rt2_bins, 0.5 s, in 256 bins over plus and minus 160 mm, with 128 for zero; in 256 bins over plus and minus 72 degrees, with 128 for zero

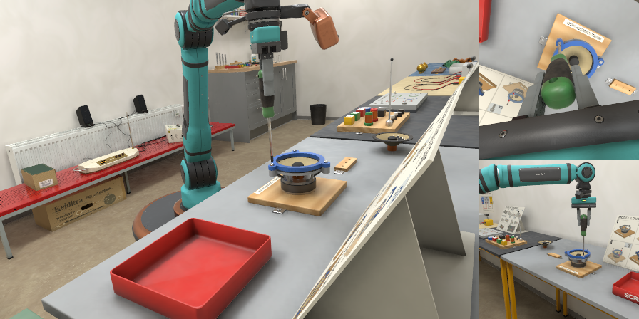R 776 -170 262, 1 0 -100, -85 52 0, 32. Camera 1368 -647 346, -80 53 -30, 57 82 -8

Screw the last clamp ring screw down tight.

0 129 128 128 128 128 232 203
